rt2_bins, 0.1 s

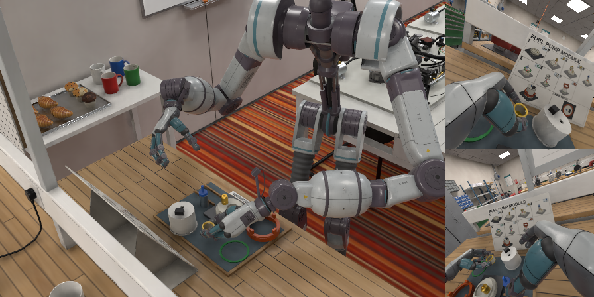R 505 -339 191, 34 68 -64, 90 -44 1, 103, tips 21 -4 153, 30 120 154, 6 119 154. L 675 -149 70, 0 -84 -55, -100 0 0, 18, tips 21 -31 153, 23 -84 155, 9 -55 79. Camera 1674 485 1175, -72 -40 -57, -45 89 -7

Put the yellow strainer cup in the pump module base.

0 128 128 128 128 128 128 34 128 128 128 128 128 128 128 128 128 115 130 133 128 128 128 249 128 128 128 128 128 128 128 128 128
